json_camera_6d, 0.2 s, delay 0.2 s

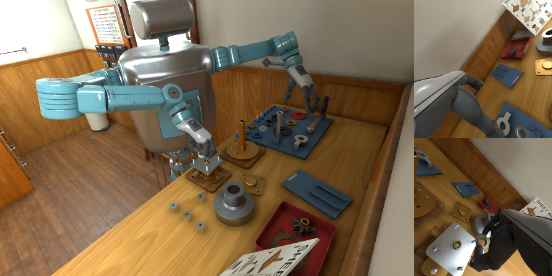R -12 62 714, 9 84 53, 75 29 -59, 16, tips 17 22 107, 18 62 108, 6 44 65. L 332 -122 777, 9 84 54, -43 -45 78, 96, tips 15 12 123, 24 -106 124, 6 -106 125. Base. Camera 1397, -9 -84 -54
{"right": {"position": [-0.012, 0.062, 0.714], "rotation": [0.657, -0.449, 0.606, 0.749, 0.295, -0.594], "gripper": 0.016, "thumb": [0.017, 0.022, 0.107], "index": [0.018, 0.062, 0.108], "middle": [0.006, 0.044, 0.065]}, "left": {"position": [0.332, -0.122, 0.777], "rotation": [-0.896, 0.303, -0.324, -0.434, -0.452, 0.780], "gripper": 0.096, "thumb": [0.015, 0.012, 0.123], "index": [0.024, -0.106, 0.124], "middle": [0.006, -0.106, 0.125]}, "base": [0.000, 0.000, 0.000]}

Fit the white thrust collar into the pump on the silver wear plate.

{"right": {"position": [0.000, 0.070, 0.754], "rotation": [0.656, -0.450, 0.606, 0.749, 0.295, -0.593], "gripper": 0.013, "thumb": [0.016, 0.023, 0.106], "index": [0.018, 0.059, 0.107], "middle": [0.006, 0.044, 0.065]}, "left": {"position": [0.332, -0.122, 0.777], "rotation": [-0.897, 0.302, -0.324, -0.434, -0.451, 0.780], "gripper": 0.096, "thumb": [0.015, 0.012, 0.123], "index": [0.024, -0.105, 0.124], "middle": [0.006, -0.106, 0.125]}, "base": [0.000, 0.000, 0.000]}
